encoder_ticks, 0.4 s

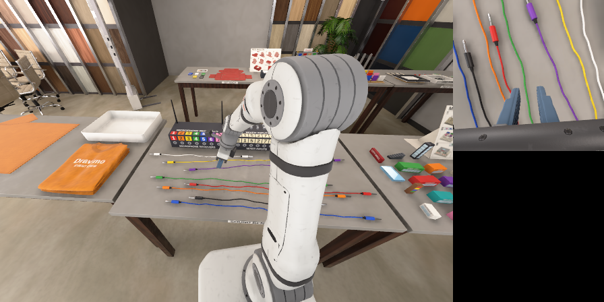R joints -7 12 121 21 42 -78, 491 107 964, 8 25 -97, 94 -34 -1, 24. Torso joints 453. Base. Camera 6 139 1490, 73 -10 -68, -13 -99 0
1968,2186,3427,2284,2525,1160,24,453,0,0,2048

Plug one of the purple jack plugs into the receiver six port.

1873,2310,3300,2341,2539,1070,24,453,0,0,2048
